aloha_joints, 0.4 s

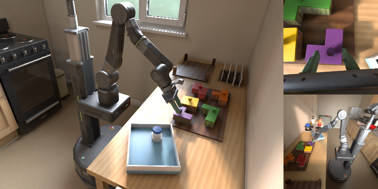R joints 2 25 100 13 22 -20, 578 -64 877, 55 6 -83, 12 -99 0, 52. Torso joints 331. Base. Camera 765 -932 1487, -37 77 -52, 89 45 3
[0.038, 0.439, 1.740, 0.229, 0.387, -0.347, 0.47, 0.331, 0.000, 0.000, 0.000]

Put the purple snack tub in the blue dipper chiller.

[0.036, 0.466, 1.732, 0.238, 0.367, -0.355, 0.47, 0.331, 0.000, 0.000, 0.000]
